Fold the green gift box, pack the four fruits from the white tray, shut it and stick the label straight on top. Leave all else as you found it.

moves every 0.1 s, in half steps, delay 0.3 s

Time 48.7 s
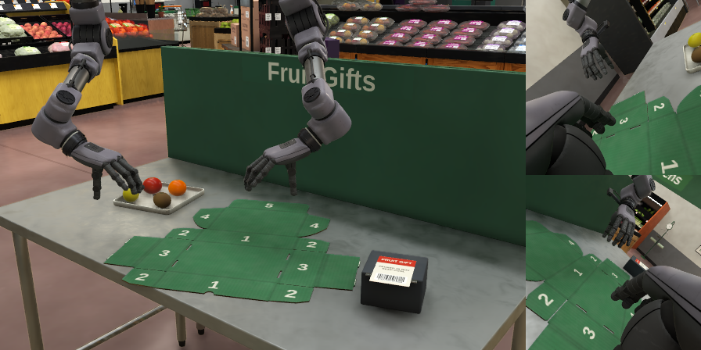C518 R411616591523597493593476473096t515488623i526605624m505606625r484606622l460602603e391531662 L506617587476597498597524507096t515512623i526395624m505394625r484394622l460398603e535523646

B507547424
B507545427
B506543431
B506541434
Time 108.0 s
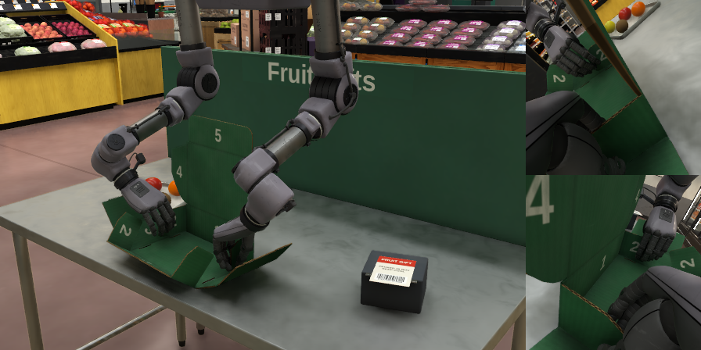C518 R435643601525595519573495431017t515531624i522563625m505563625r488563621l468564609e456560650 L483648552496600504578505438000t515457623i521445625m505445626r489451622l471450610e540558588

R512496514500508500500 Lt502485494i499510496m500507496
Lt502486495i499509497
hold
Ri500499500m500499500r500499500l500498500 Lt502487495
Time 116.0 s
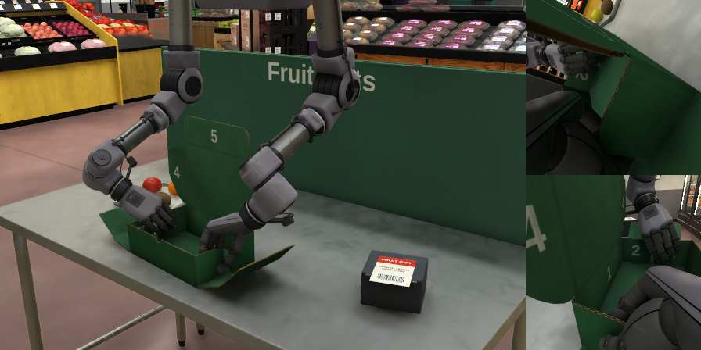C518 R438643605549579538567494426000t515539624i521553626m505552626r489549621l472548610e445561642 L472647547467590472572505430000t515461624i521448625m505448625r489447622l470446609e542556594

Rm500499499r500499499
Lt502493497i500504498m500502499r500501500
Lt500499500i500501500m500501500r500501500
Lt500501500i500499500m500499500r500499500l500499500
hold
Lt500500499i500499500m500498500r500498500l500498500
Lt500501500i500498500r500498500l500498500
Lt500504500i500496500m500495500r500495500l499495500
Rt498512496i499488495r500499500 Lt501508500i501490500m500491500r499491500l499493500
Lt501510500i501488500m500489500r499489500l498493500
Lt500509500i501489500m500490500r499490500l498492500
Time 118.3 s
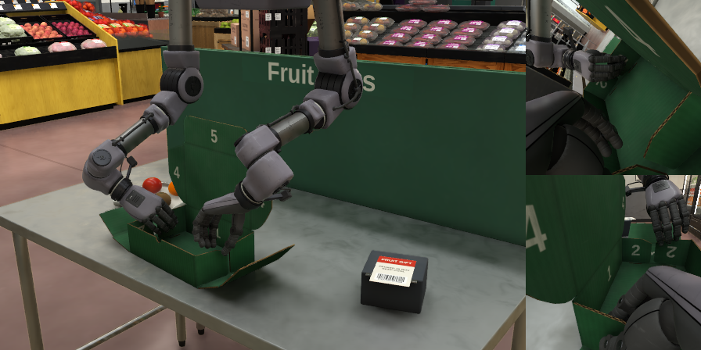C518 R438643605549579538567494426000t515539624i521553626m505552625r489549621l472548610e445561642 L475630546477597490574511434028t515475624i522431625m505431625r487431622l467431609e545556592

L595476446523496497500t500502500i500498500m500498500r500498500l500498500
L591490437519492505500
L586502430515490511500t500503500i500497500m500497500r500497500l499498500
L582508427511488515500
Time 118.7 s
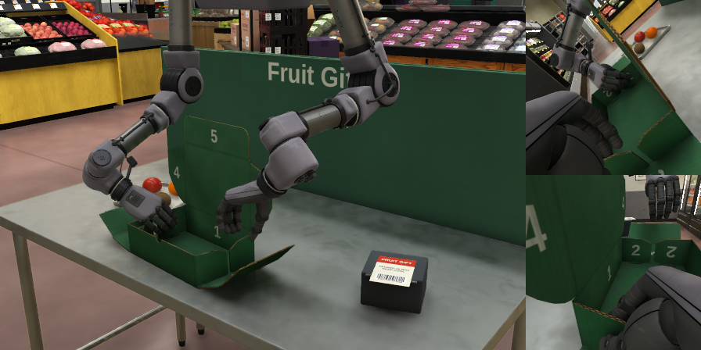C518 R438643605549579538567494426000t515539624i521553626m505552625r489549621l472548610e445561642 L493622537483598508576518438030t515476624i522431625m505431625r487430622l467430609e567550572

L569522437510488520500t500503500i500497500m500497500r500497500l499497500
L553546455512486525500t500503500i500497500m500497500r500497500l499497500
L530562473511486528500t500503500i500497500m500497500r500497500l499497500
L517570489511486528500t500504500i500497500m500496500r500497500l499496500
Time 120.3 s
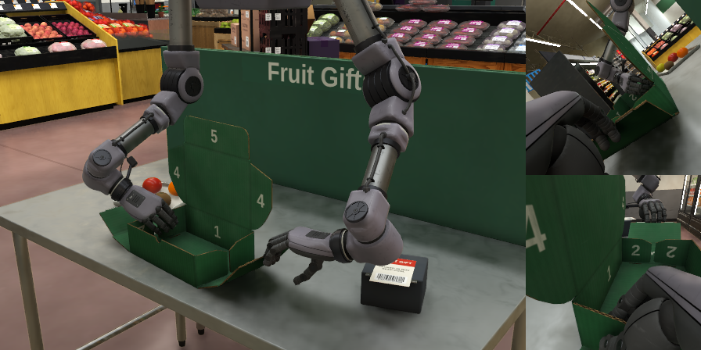C518 R438643605549579538567494426000t515539624i521553626m505552625r489550621l472548610e445561642 L508635525448581527567558454048t515485624i523421625m505422625r486421622l465421609e563549546

L458520541515508515500i500499500m500497501r500499500l500499500
L457532533509504507500t500502500i500498500m500497500r500498500l500498500
L456534525505502502500m500498500
L460524523504500500500
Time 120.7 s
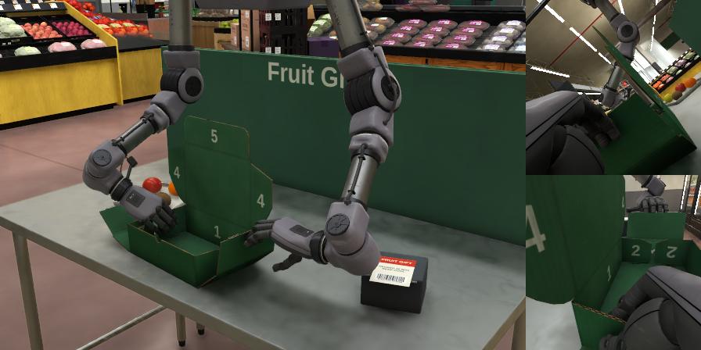C518 R438643605549579538567494426000t515539624i521553626m505552625r489550622l472548610e445561642 L498634535439568541552573457055t514488624i524418625m505417626r486418622l464418609e550553545

L459512528505500502500t501502500i500498500r500499500l500499500
L468492528507500506500i500497500m500501500r500499500
L474476526508500508500i500499500m500500499r500498500l500499500
L475470528503502501500m500500499
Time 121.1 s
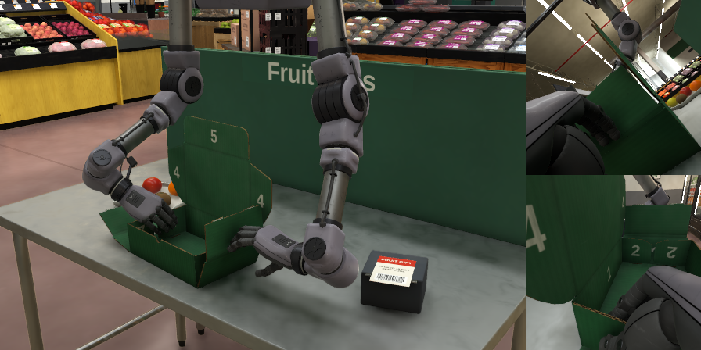C518 R438643605549579538567494426000t515539624i521553626m505552625r489550622l472548610e445561642 L490638541438564545550576460059t515489624i524415625m505415625r486417622l464416609e536555541

L472470531498504494500t500499500i500500501m500501500r500501500l500501500
R502506499 L469476534493504488500
L467486535489502483500t500497500i500498500l501503500
Ri499492496r500497499l500497499 L465496540486500482500t500499500i500498500r500503500l501503500
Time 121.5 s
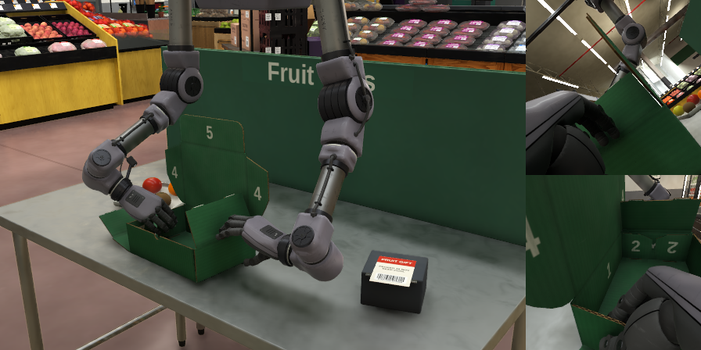C518 R437643605549579538567494426000t515539624i521552626m505552625r489550622l472549610e445561642 L484633547438563547549578461058t515490624i524419625m505415625r486415622l464416609e545557553

Ri500495498m500498499 L470502538485498480500t500497501i501492501m500502501
Ri500498499 L480504525490498487500t500498500i501488501
Rt499518494i500499500 Li502483502
R506506498500502500500m500499499r500495497 Li502479503m500496502
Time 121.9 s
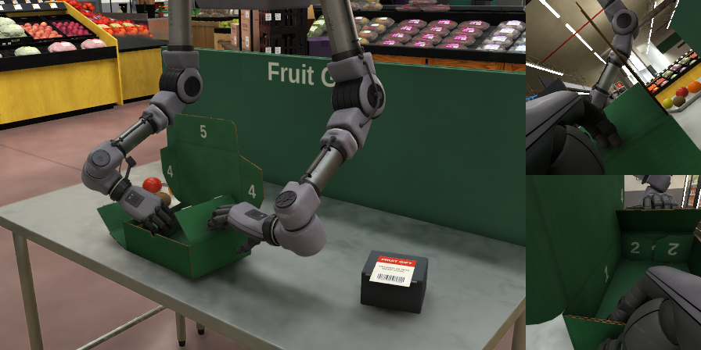C518 R437643605549578539568494427000t514534625i520547624m505551625r489552623l471551610e444561642 L479631552448575541558566453046t515488624i522433623m505422624r486419622l465419609e551557565

Li502476503m500495502
L494506511i502473502m500494502
R504506498 Li503471501
Rt500519494r500495498 Li503469500m500495501
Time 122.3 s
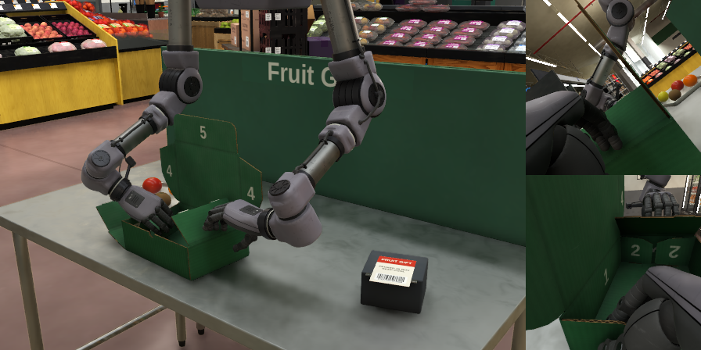C518 R437643605549578540568495427000t514534625i520547624m505551624r489553622l471551610e444561642 L478631552450577540560564452044t516487624i522432624m505422625r486419622l465419609e551557567

Rt502520493i500496498r500496498l501496499 Li503470500
Rt502520494 L494504511i503469499
Li503469498m500501500
Ri500498500 Li503469498m500503500
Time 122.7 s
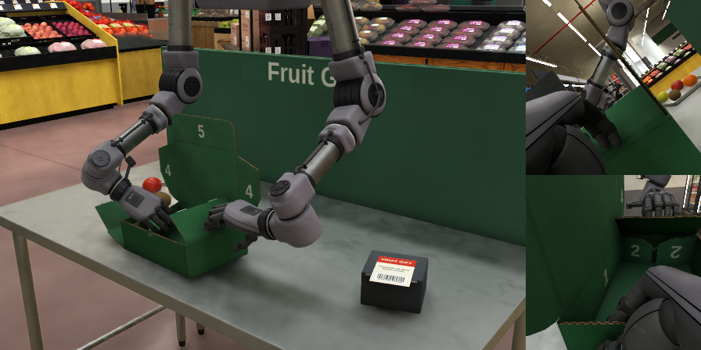C518 R437643605549578540568495427001t514532625i520546623m505550624r489553623l471551610e444561642 L478631552450576540560564452050t516487624i523427625m505416626r486419622l465419609e551557567

Ri500498499 Li503469497m500504500
Rr500496498
Li503470497m500505500
R501506502 L492510512m500506500
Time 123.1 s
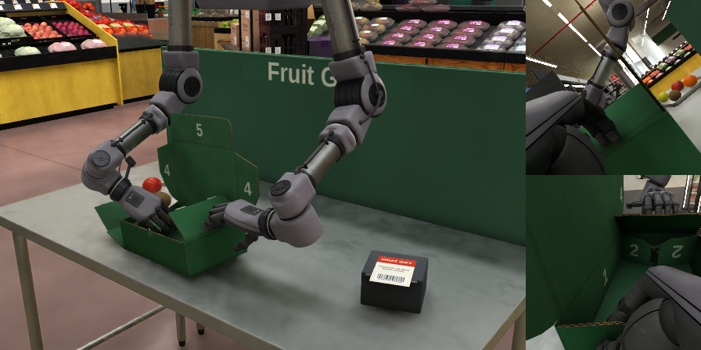C518 R437643605549578540568495427001t515532626i520545623m505550624r489554623l471550610e444561642 L479630552449576540559565452052t516487624i523422625m505416626r486419622l465419609e551557567

R494506507496504502500 L492514512
R491508510m500498499 L492516512m500506499
R490506513497502503500 L494518511m500507498
R491506515495502504500i500496499 L495518509m500509498
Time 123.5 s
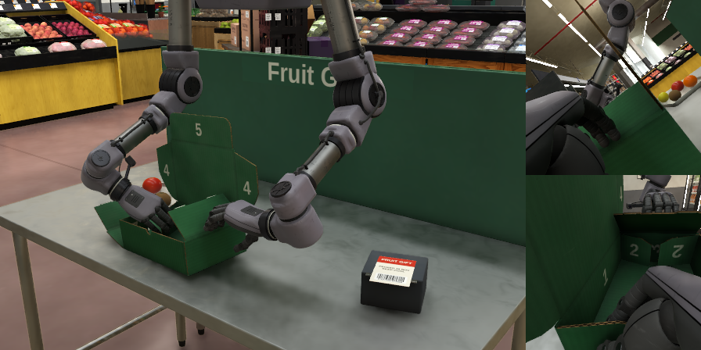C518 R436643606548578539568495427001t515533625i520546623m505551624r488556623l472547609e444561643 L479631552449576540559565452054t516487624i524419626m505416626r486419622l465419609e551557566

R491506515i500495498 L497516508i502479496m500506498
R494508511499502498500t501518494 L495512509i501488497m500499500
R498508505506502493500 Li501495499m500497501
R501508502506502493500 Li500499500m500497501
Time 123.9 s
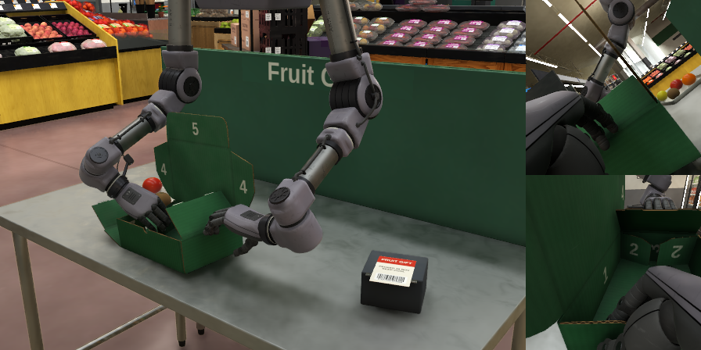C518 R434643609547580537568494427000t515534625i520547624m505552624r488556623l472547609e443561646 L478634553449576540559565453058t516487624i525403625m505423624r486419622l465419609e549558565

Li500502500
Li500503500
Ri499493497m500496498 L498504505i500503500
Li500503501
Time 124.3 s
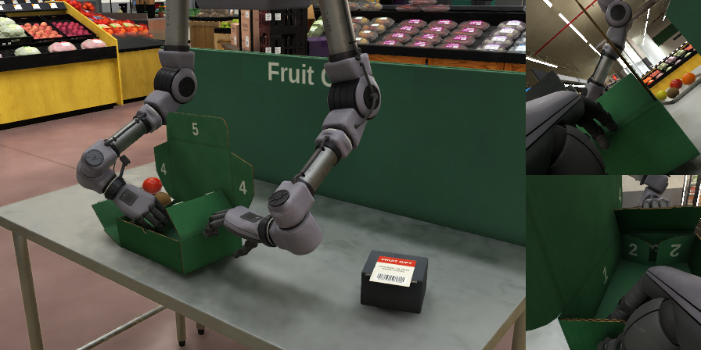C518 R433643610550577539567494426000t516535625i520548624m505552624r489555623l472547609e440561645 L478634553449576541559565453058t516487624i525408625m505420625r486419622l465419609e548558565

Li500502501
Li500502501
hold
Rt500516495i499491496l500502500 Li500499500
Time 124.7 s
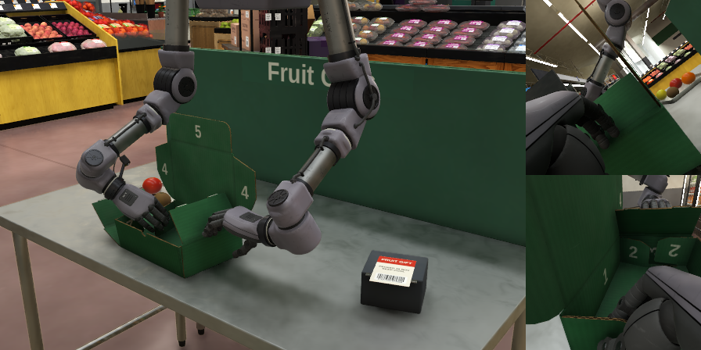C518 R433644610550578539567494426000t516536625i521548624m505552624r489555623l472546609e441561645 L478635553449576540560565452054t516487624i524416626m505420625r486419622l465419609e548558566

Li500499500
hold
hold
hold
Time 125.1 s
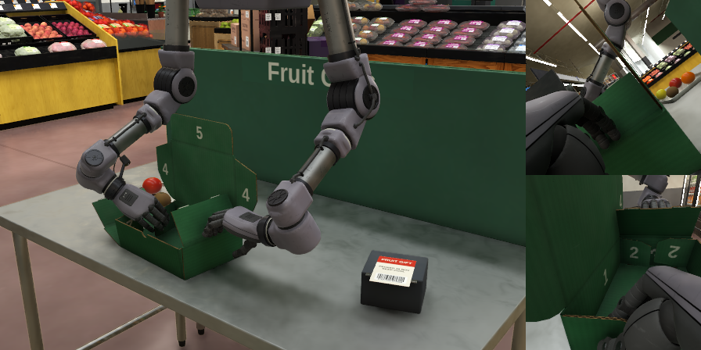C518 R433644609549578539567494426000t516536625i521548624m505552624r489554622l472546608e441561645 L478635553450576540560564452052t516487624i524419626m505420625r486419622l465419609e548558566

hold
hold
Li500499499
Rt499516495i499490495l500502501
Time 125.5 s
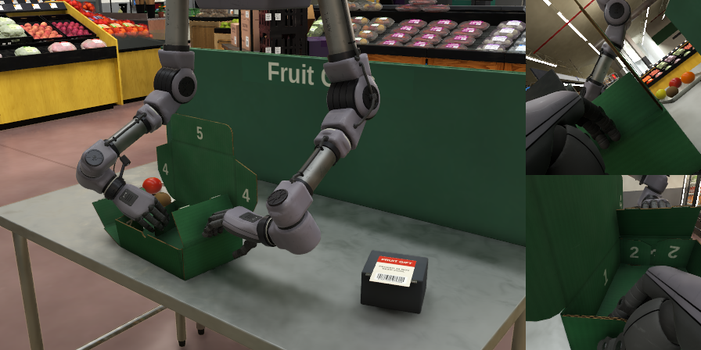C518 R433644609549578539567494426000t516536625i521548624m505552624r489554622l472546608e441561645 L478635553450577540560564452052t516487624i524420626m505420625r486419622l465419609e548558566

R505506502503500497500t500520493i499487494m500494497
R503506501506500493500
R503506501509500490500
R503506503509500490500
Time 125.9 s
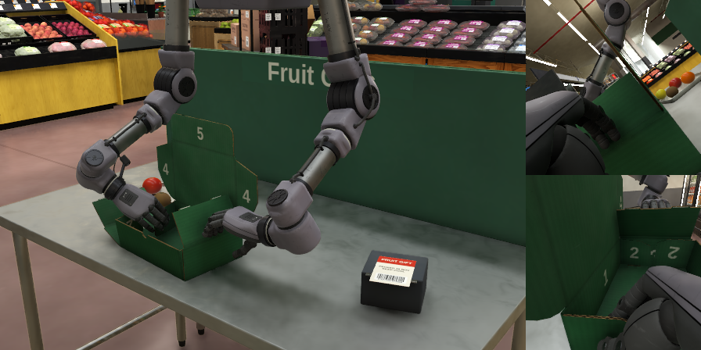C518 R433644609550577540567494426000t516536625i521548624m505552624r489554622l472546609e440560644 L478635553450577540560564452052t516487624i524420625m505420625r486419622l465419609e548558566

R505508502509500490500t502522491i499492496m500496498l500501500 Li500499501
hold
hold
hold
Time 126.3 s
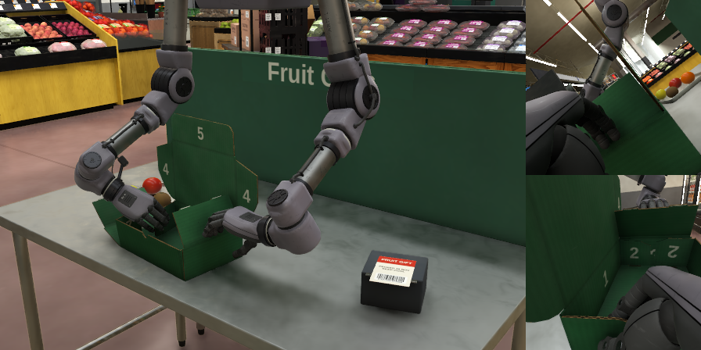C518 R433643610552575541567495426000t515536625i521549625m505552624r489554622l472546608e439560643 L478635554450576540560564452052t516487624i524420625m505420625r486419622l465419609e548558566

L523504482
L546508464498500501500
L561514449
L560520447498498501500
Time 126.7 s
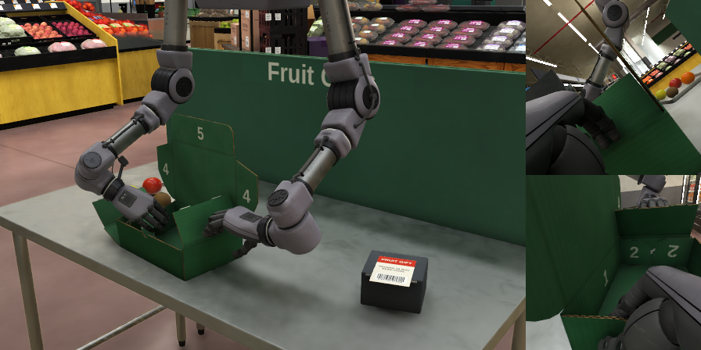C518 R432643610551575541567495426000t516537624i521549625m505552625r489555622l472546608e439560643 L479635552449576540560565452052t516487624i524419626m505420625r486419622l465419609e549558564

L552504448
L542482459i500501500
L515468485
L485464515
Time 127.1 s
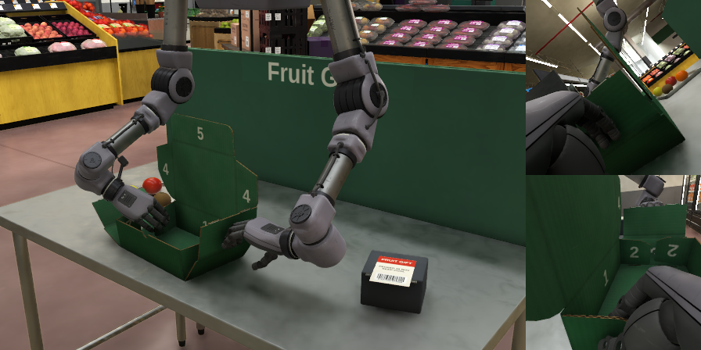C518 R432644610551575541567495426000t516537624i521549625m505552625r489555623l472546608e439560643 L491638542448576539560565452052t516487624i524419626m505420625r486419622l465419609e552555554

L468466533
L463468537
L459474543501500502500
L457482543503500503500t499502500i500499500m500498500r500499500l500498500
